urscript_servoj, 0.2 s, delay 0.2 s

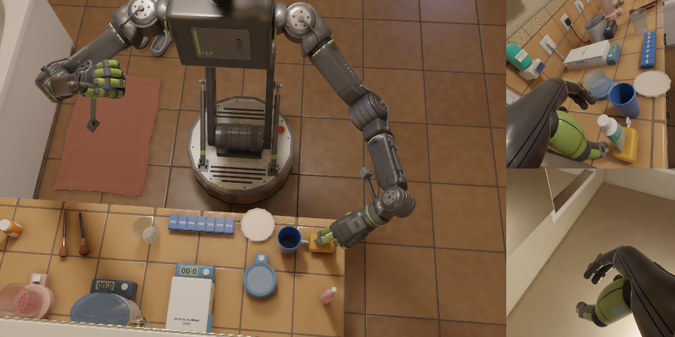R joints 73 50 -35 118 -31 -15 -12, 468 -188 714, 48 -14 87, 6 99 13, 36, tips 15 21 124, 24 73 125, 6 72 125, -10 40 66, -21 39 60. L joints 64 43 -31 52 91 -89 -53, 585 348 198, -4 -20 -98, -58 81 -14, 60, tips 15 -9 125, 24 -84 125, 7 -85 125, -10 -40 65, -22 -39 59. Torso joints 432. Camera 905 181 1474, -36 -5 -93, -8 100 -3
servoj([1.2774, 0.8755, -0.6175, 2.0572, -0.5382, -0.2585, -0.2087]) # right
rq_move(159) # right
set_thumb([0.015, 0.021, 0.124]) # right
set_index([0.024, 0.073, 0.125]) # right
set_middle([0.006, 0.072, 0.125]) # right
set_ring([-0.010, 0.040, 0.066]) # right
set_little([-0.021, 0.039, 0.060]) # right
servoj([1.1201, 0.7459, -0.5345, 0.9010, 1.5919, -1.5576, -0.9316]) # left
rq_move(94) # left
set_thumb([0.015, -0.009, 0.125]) # left
set_index([0.024, -0.084, 0.125]) # left
set_middle([0.007, -0.085, 0.125]) # left
set_ring([-0.010, -0.040, 0.065]) # left
set_little([-0.022, -0.039, 0.059]) # left
set_torso([0.432])

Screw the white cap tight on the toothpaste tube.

servoj([1.4697, 0.8997, -0.8118, 2.0532, -0.0278, -0.6966, -0.2577]) # right
rq_move(158) # right
set_little([-0.021, 0.038, 0.060]) # right
servoj([1.0339, 0.7680, -0.4102, 0.7699, 1.7062, -1.4721, -0.6284]) # left
rq_move(93) # left
set_thumb([0.016, -0.009, 0.125]) # left
set_torso([0.434])
